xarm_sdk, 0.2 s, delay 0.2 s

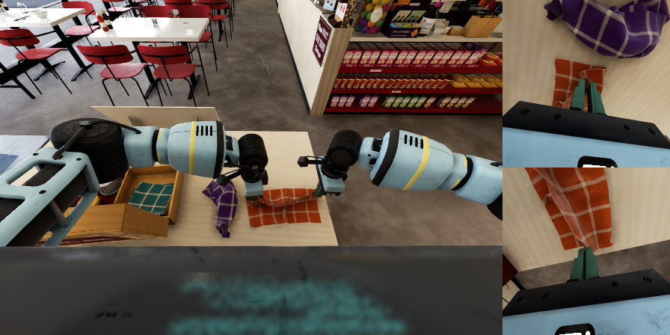R 422 -228 90, -1 1 -100, 100 -4 -1, 2. L 414 -3 87, 1 0 -100, 99 14 1, 7. Base. Head 0 52. Camera 107 0 623, 62 0 -78, 0 -100 0
right.set_servo_cartesian([422.4, -227.7, 90.4, -179.5, -0.8, 87.9])
right.set_gripper_position(15)
left.set_servo_cartesian([414.0, -3.2, 87.5, 179.6, 0.2, 97.8])
left.set_gripper_position(54)
base.move(0.0, 0.0, 0.0)
head.move(-0.1, 51.5)

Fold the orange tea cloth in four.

right.set_servo_cartesian([451.8, -232.7, 105.2, -179.5, -0.8, 88.9])
right.set_gripper_position(9)
left.set_servo_cartesian([446.4, 3.5, 102.5, 179.5, 0.2, 94.5])
left.set_gripper_position(32)
base.move(0.0, 0.2, 0.0)
head.move(-0.3, 51.5)
